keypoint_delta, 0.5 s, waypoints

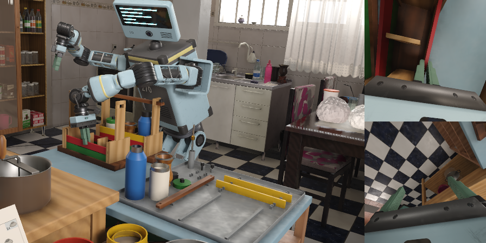R -669 261 2142, -22 97 -9, 38 0 -93, 110. L -393 532 1695, 21 97 -16, -58 -1 -81, 7. Base. Camera 1397, 2 23 97, 100 -7 0

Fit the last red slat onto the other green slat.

R500500500501500500500500499 L500505500504499505496499494 B499500500
